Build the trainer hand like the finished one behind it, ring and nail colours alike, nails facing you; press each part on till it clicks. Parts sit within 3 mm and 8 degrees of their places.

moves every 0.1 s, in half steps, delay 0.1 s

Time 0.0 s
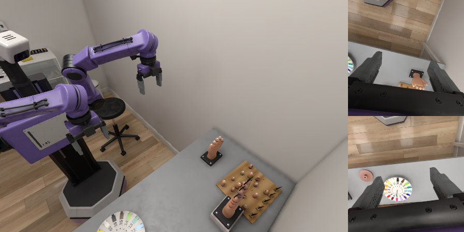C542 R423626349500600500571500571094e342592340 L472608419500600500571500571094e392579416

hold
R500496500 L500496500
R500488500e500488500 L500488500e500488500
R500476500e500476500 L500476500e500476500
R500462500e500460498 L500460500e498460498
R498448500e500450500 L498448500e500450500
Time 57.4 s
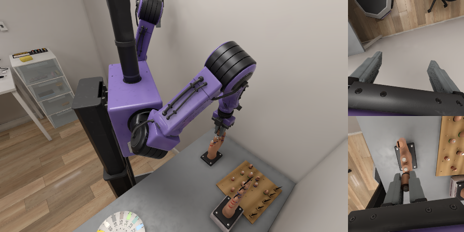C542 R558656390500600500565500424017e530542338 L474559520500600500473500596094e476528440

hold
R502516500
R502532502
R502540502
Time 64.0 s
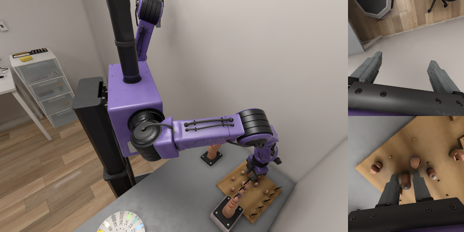C542 R601701356500600500519500402030e554583329 L474559520500600500473500596094e476529440

hold
hold
hold
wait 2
R498482502
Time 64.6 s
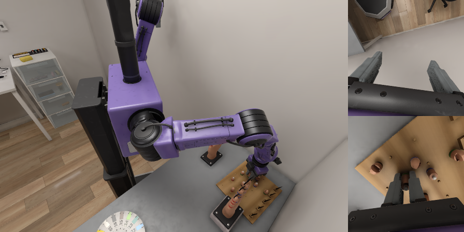C542 R601702356500600500519500402017e554583329 L474559520500600500473500596094e476529440

R495460503500496500500
R487432513500492500500
R476412525500486500500e479422501
R458398542500480500500e469406509
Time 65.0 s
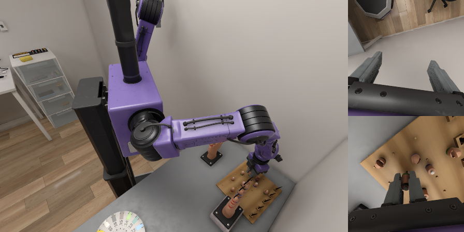C542 R600695357500600500521500402017e553579328 L474559520500600500473500596094e476529440

R444388555500476500500
R434384565500476502500
R428384572500476502500
R425388575500474502500
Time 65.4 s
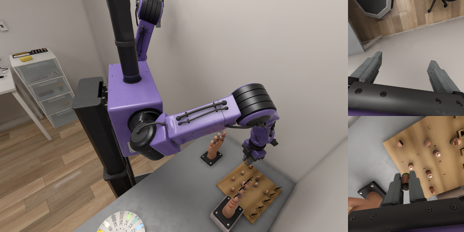C542 R592678365501600500533500405017e547564330 L474559520500600500473500596094e476528440

R423392579500474502500
R420398582500472502500e444428520
R415404585500472502500e445434524
R412416589500470502500e448444529
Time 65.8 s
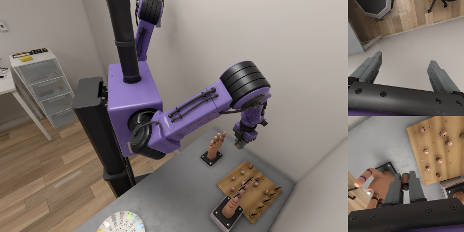C542 R580661377500600500545500411017e539551332 L474559520500600500473500596094e476528440

R410432590500468502500
R423468579500470500500
R438504564500472500500
R461530538500480500500
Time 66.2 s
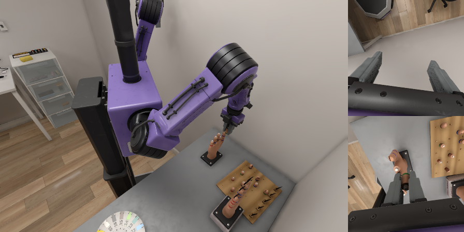C542 R567652391500600500560499420017e532543337 L474559520500600500473500596094e476528440

R481538520
R492530506
R498516502502498500500
hold
